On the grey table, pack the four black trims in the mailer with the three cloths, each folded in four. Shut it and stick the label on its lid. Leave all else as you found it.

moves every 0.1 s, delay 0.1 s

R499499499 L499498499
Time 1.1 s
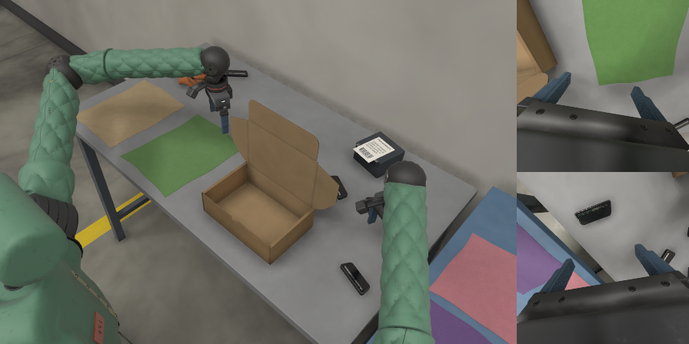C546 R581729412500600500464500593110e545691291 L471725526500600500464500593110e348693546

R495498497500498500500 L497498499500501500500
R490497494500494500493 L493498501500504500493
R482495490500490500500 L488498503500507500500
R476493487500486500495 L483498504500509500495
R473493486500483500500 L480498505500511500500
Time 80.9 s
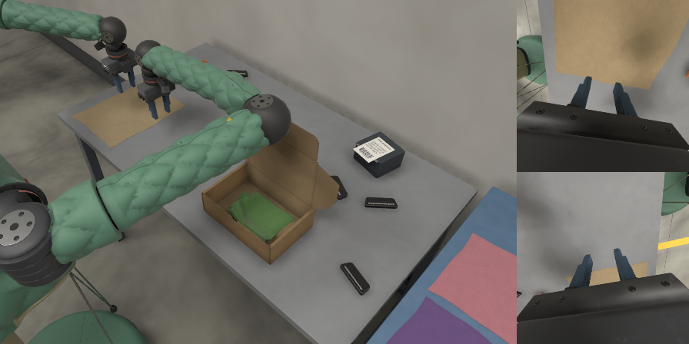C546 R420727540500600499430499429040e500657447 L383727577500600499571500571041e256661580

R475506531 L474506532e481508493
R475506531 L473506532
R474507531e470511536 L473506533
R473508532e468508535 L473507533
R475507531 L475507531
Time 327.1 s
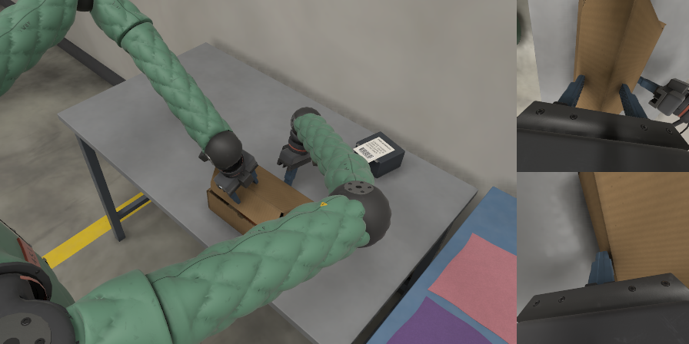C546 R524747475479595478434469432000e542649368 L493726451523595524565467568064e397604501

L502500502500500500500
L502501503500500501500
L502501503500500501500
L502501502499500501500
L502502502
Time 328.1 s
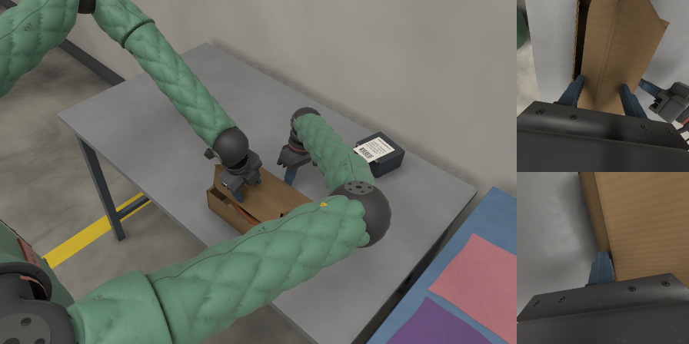C546 R524747475479595478434469432000e542649368 L495728453519596520566473570064e397605501

L501500501
hold
hold
hold
L500501500501500499500
L500502499502501498500
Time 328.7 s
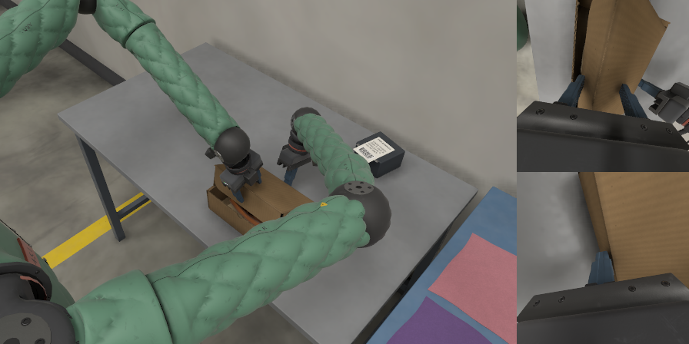C546 R524747475479595478434469432000e542649368 L496728453519596520566473570064e397605501

L499503499503501497500
L499504498504500496500
L499504498504500496500
L499504498504500496500e501517502
L499505498504500496500e498523504
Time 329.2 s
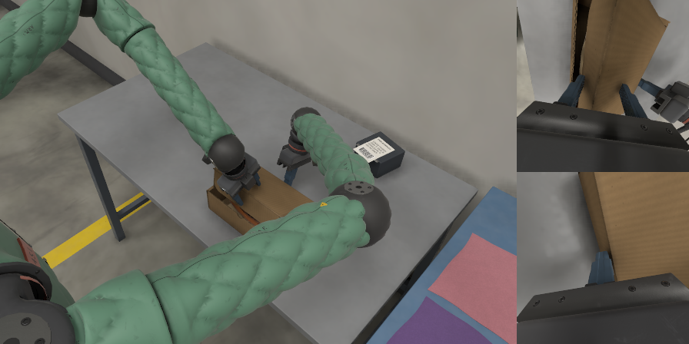C546 R524747475479595478434469432000e542649368 L495730453525594525565465568064e397609501

L498506498504500496500e499523503
L498505498504500497500e500518502
L499505498504500497500e502513501
L499505498504500497500
L499505498503500497500
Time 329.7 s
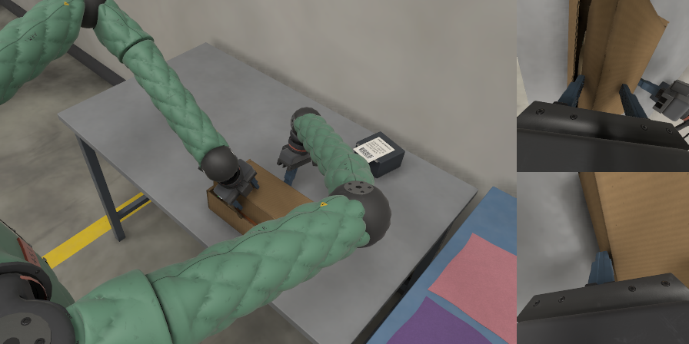C546 R524747475479595478434469432000e542649368 L494733452530590532562456565064e397615502

L499505498503500497500
L499503499502500498500
L499501499501500499500
hold
hold
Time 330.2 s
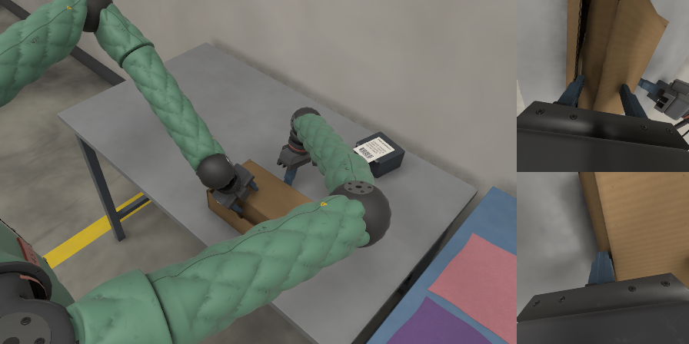C546 R524747475479595478434469432000e542649368 L494735452533588534561452563065e397618502

L500499499499500501500
L499499499498500503504
L499499499496500504500
L498499498495500505507
L498498498495500506500
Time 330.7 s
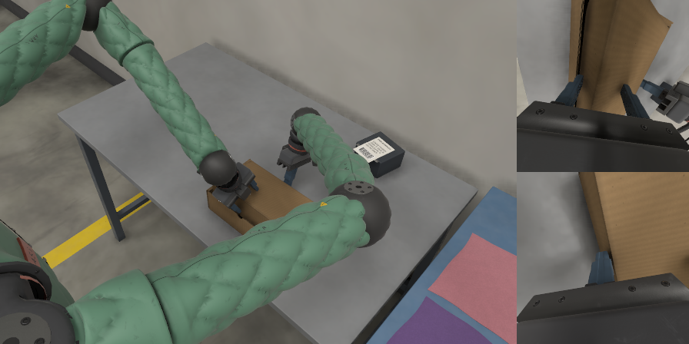C546 R524747475479595478434469432000e542649368 L493735451528591529563459566072e396617503

L498498498495500506504
L498499497495500506500
L497498496494500505505e505499497
R500499498 L496499495494500505500e504499498
L497499495495500505500
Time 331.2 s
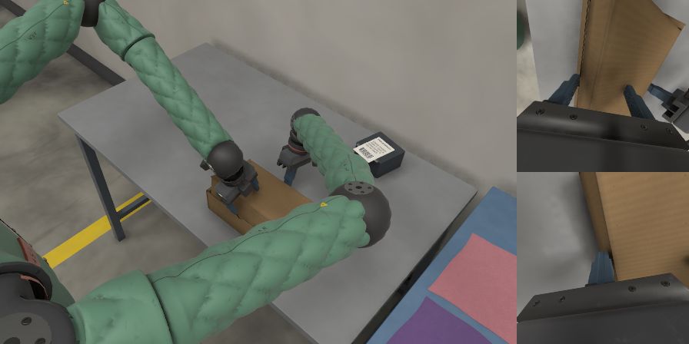C546 R524748475479595478434469432000e542650367 L492735450519596520567473569082e396614502

L497502495495500505500
L497506495495500505500
L497508496496500504500
L497509497496500504500
L498508497
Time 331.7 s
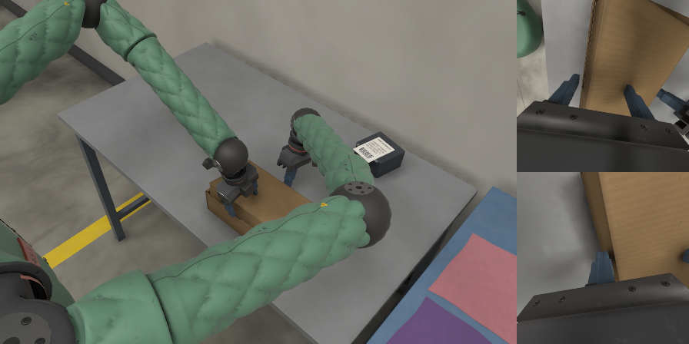C546 R524747475479595478434469432000e542649367 L491738449511599512568484571081e397616502

L498506498499500502500
L499503498499500501500
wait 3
L499500499
L499501499
L499502498
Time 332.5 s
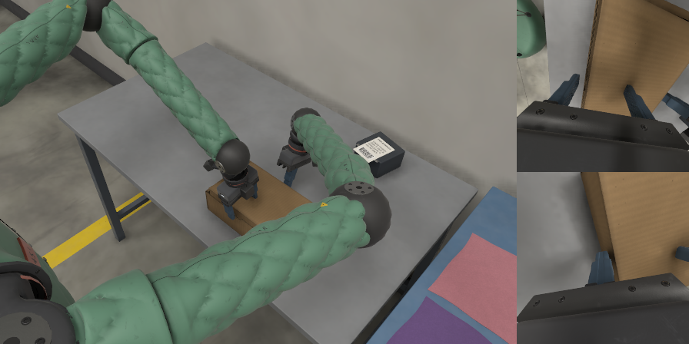C546 R524747475479595478434469432000e542649367 L491740448510599510568486571081e397617502

L499503498
L499503499
L499503499
L499503499
L499503499
